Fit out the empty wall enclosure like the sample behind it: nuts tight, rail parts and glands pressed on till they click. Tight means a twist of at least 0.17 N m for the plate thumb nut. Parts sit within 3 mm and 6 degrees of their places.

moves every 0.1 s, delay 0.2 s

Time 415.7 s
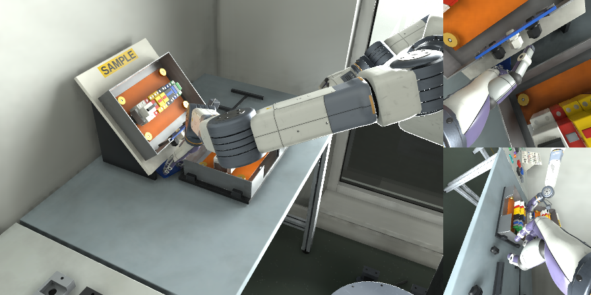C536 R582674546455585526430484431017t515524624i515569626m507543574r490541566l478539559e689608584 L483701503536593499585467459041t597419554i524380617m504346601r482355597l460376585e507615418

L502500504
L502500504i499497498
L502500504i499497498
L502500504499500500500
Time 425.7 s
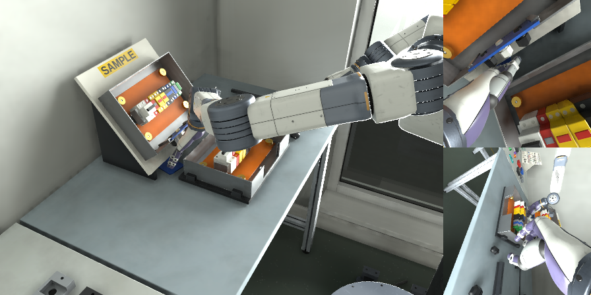C536 R582674546455585526430484431017t515524624i515569626m507543574r490541566l478539559e689607584 L486698507540591487584458467030t563398572i527359600m504346602r482355597l461381589e506614429

hold
hold
L500501500500499500500
L501502501501498501500
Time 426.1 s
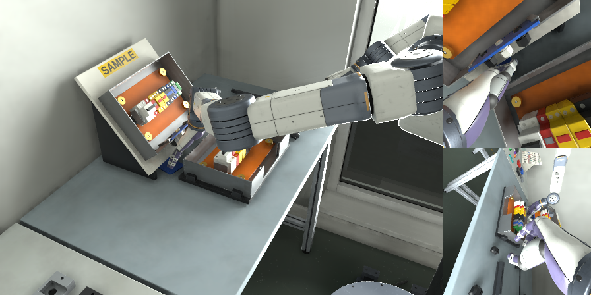C536 R582674546455585526430484431017t515524624i515569626m507543574r490541566l478539559e689607584 L486698507540591487584458467029t556396574i527358600m504346602r482355597l461380589e506614429

L501502502501497501500
L500502502501497501500
L500502502501497501500
L501502502501497501500
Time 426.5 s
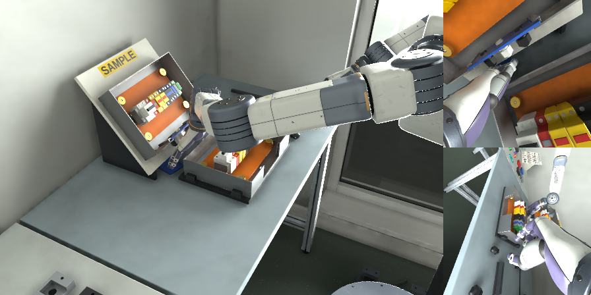C536 R582674546455585526430484431017t515524624i515569626m507543574r490541566l478539559e689607584 L486698508539591489586459470029t556396574i527358600m504346602r482355597l461380589e506614429

L501502502501497501500
L500502502501497501500
L500503501501498500500
L500503500
